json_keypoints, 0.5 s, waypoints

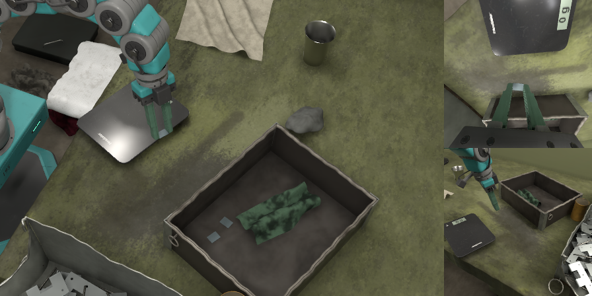R 580 -23 126, 21 -13 -97, 55 84 0, 23. Camera 930 -857 1341, -14 56 -81, 93 35 8
{"arm": {"points": [554.7, -6.4, 242.2, 568.1, -40.4, 125.9, 591.6, -4.7, 126.0]}}

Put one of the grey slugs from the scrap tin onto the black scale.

{"arm": {"points": [483.4, 54.1, 189.4, 491.4, 37.0, 70.4, 502.3, 53.8, 70.4]}}
